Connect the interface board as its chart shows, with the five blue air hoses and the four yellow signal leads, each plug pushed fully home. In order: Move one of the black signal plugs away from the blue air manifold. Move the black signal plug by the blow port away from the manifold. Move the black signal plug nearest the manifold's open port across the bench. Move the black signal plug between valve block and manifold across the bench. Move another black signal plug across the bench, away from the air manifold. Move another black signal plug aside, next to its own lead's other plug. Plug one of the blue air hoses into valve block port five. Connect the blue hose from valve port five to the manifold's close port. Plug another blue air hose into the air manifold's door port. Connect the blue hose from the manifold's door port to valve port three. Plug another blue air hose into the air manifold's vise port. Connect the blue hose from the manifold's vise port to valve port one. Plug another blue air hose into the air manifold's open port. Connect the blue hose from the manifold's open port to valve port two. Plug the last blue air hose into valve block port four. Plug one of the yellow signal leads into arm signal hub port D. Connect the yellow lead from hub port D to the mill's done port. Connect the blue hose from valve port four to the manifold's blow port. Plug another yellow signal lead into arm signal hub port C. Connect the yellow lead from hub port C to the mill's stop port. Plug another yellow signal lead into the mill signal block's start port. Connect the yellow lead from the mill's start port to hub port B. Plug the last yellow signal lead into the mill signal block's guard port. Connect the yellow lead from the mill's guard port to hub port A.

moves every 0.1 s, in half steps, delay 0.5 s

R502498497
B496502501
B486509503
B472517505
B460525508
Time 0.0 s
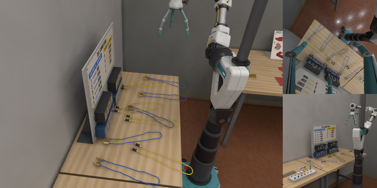C537 R548627577500600500503500400175t500404700i583548700m417548700e626578612

B452530509
B450531510
B453528509
B462522507
B474515505
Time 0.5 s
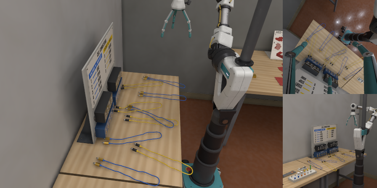C537 R554627574501600499504499400175t500404700i583548700m417548700e631578609

B488506502
hold
hold
hold
hold
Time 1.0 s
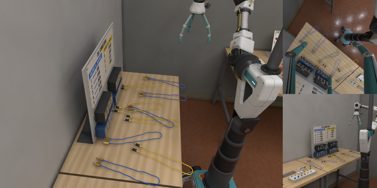C537 R576626555500600500507500400175t500404700i583548700m417548700e650578595

hold
hold
hold
hold
hold
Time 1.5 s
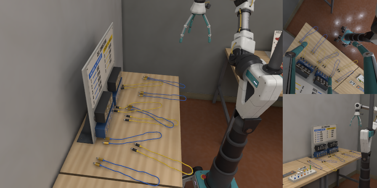C537 R576627558500600499507499400175t500404700i583548700m417548700e653579595

hold
Rt500506500i494496500m506496500
R502498497t500523505i479488506m521488506
Rt500530507i474485507m526485507
Rt500530505i474485505m526485505
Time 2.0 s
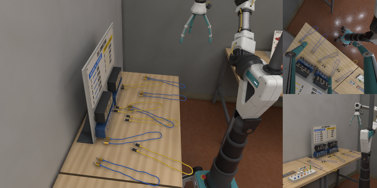C537 R577627556500600500507500400175t500404700i583548700m417548700e653578594

Rt500530502i474485502m526485502
Rt500530500i474485500m526485500
Rt500530498i474485498m526485498
Rt500529496i479488497m521488497
Rt500529494i485492496m515492496
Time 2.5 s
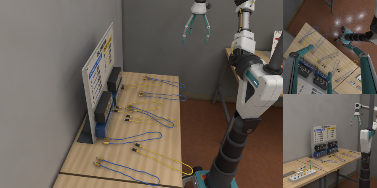C537 R577627556500600500507500400136t500426704i565537705m435537705e653578594

Rt500528491i490494495m510494495
Rt500527490i494496496m506496496
Rt500526488
Rt500525486
Rt500524485
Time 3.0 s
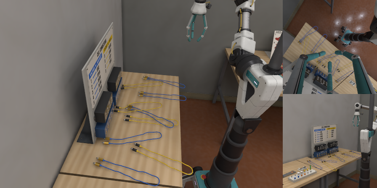C537 R577627556500600500507500400034t500480703i522512704m478512704e653578594

Rt500518486
Rt500512488
R505496493
hold
Rt500500499
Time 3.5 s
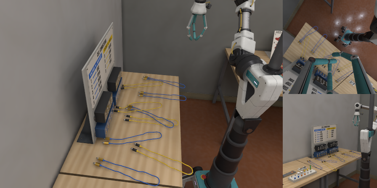C537 R577627556500600500507500400025t500525684i514507700m486507700e653578594

R503496495
hold
hold
R501498496
R499500494499498502500
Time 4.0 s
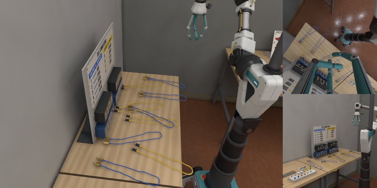C537 R577627556500600500507500400035t500541670i514507700m486507700e653578594

R493506493493496503500e499512512
R485512487488494504500e499518516
R475520483481490506500e498524520
R464528475473486511500e496532527
R454534468467484516500e496542534
R444538461460482519500e495548538
R433538456454482524500e493556541
R422538451449482528500e491562545
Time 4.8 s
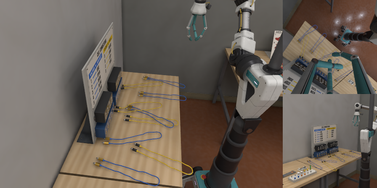C537 R576627555499600497509497400035t500541669i514507700m486507700e653578595

R413536449446484533500e488570548
R403536450444488539500e487576550
R396532454443494543500e485584550
R387532460444500546500e483590549
R378532469445508547500e480594547
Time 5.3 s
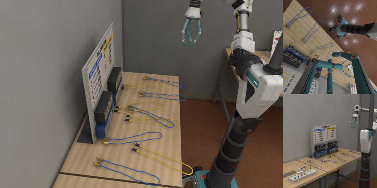C537 R566634547492596474520476405035t500541669i514507700m486507700e652584600

R371538483448516547500e476600544
R366548497452526545500e474602541
R366564511459534542500e472606537
R369586523468544536500e469604530
R378606532476550527500e468602524
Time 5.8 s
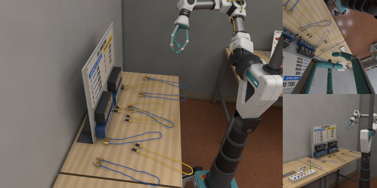C537 R547640537476578443536452420035t500541669i514507700m486507700e648598608

R390616536483556515500e469594520
R404614536485560504500e466588513
R417600539480564491500
R427586552472570478500
R439580567462576467500e472560502
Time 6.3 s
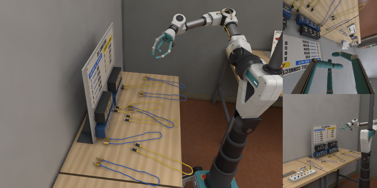C537 R516648535445541427543439433035t500541669i514507700m486507700e642617616

R453584582455580456500e474550502
R473596588452582450500e477542501
R494608586454580444500e478532497
R515620576458576441500e478526497
R537624560463568440500
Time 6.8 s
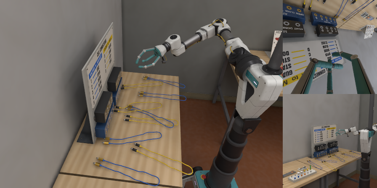C537 R497668543421531447521431430035t500541669i514507700m486507700e635633619

R551620545472562442500
R563610532477554445500
R568598521484546450500
R569584514488538455500
R563568507491530460500
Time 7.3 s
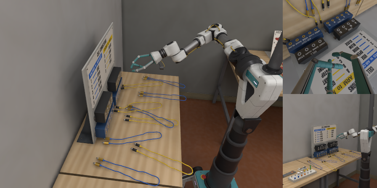C537 R489690564415549483459417462035t500541669i514507700m486507700e630642619

R555554504494524467500e487506498
R544538499497518473500
R533524498498512482500
R521512498
R511504498499504494500
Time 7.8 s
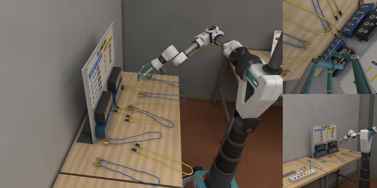C537 R501715572435576501424435497035t500541669i514507700m486507700e626646618

hold
hold
hold
hold
hold
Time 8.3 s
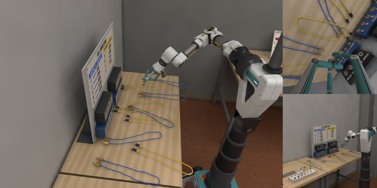C537 R510724573450586505414449509035t500541669i514507700m486507700e624647617

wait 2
R490510515
R474526533502498501500
R458546556
R444556570500496500500
R433554585500492500500
R427544595500486500500
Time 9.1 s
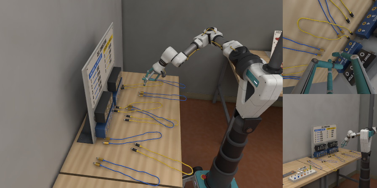C537 R511724573451587505414450510035t500541669i514507700m486507700e623647617

R421528603500480503500
R419514609500476503500
R417512608500480503500
R420512605502486501500
R425518594502492501500
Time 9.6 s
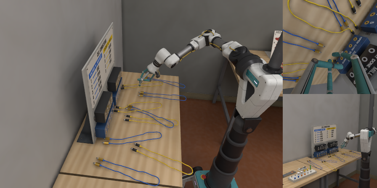C537 R501734586451587504413451507035t500541669i514507700m486507700e621651616

R432524580
R446532553
R459532530
R476524510
R491512503
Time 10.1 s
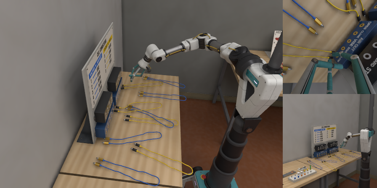C537 R484738607450587497413450496035t500541669i514507700m486507700e613657614

hold
hold
hold
R496518499500490500500
R491538503500482500500e469516478
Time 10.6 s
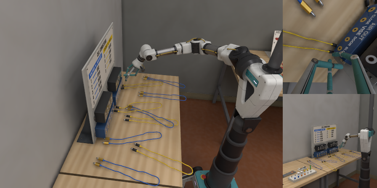C537 R474744616450587497413450495035t500541669i514507700m486507700e602664608

R484558506500474500500
R481562506502474501500
R483554503
R490542500502490501500
R497524498
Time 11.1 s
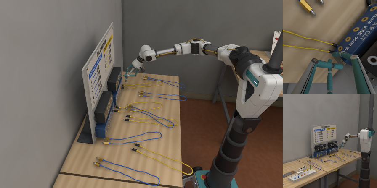C537 R474745616450587497414450494035t500541669i514507700m486507700e601664607

hold
R502500497500500500500
hold
R502496497
hold
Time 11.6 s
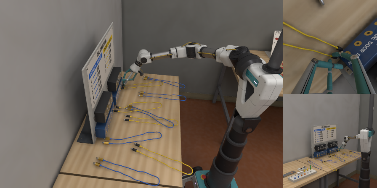C537 R470757617451586489416450481035t500541669i514507700m486507700e593669601

hold
Ri487493497m513493497
hold
Ri489494497m511494497
Ri486495495m514494495
Ri480493492m521493492
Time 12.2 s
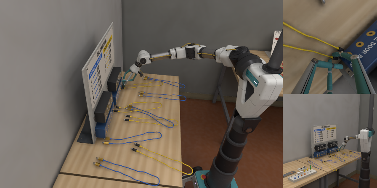C537 R470759617451587489416450481035t500541669i514507700m486507700e592670600

Ri475492489m525493489
Ri473494488m527494488
Ri472497488m528497488
Ri471499488m529499488
hold
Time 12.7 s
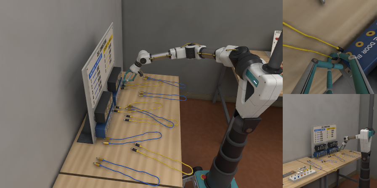C537 R470758617451586489416450481025t500541669i508502699m492502699e592670600

hold
hold
R526494494
R550486491
R571466493
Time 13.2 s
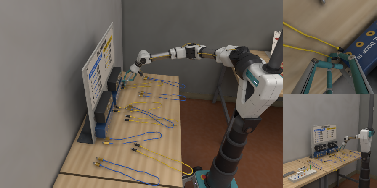C537 R470758617451587489416450481023t500541669i507501698m493501698e592670600

R575446501500502500500
R566450524500514500500
R559472548500526500500
R550502561500530500500
R543526564497524500500
R532534552499514502500
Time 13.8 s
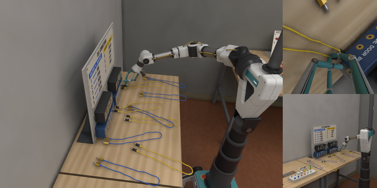C537 R474758617451587489416450481024t500541669i507502698m493502698e599668605

R525534537
R515522520
hold
hold
R502498497501502498500
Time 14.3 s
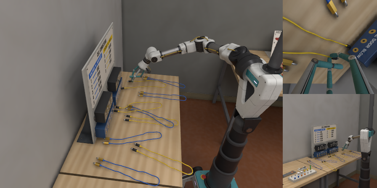C537 R487753626450587496414450493024t500541669i507502698m493502698e610662612

hold
hold
R502498497500500500500
Ri509505500m487507500
Ri513507500m489506499
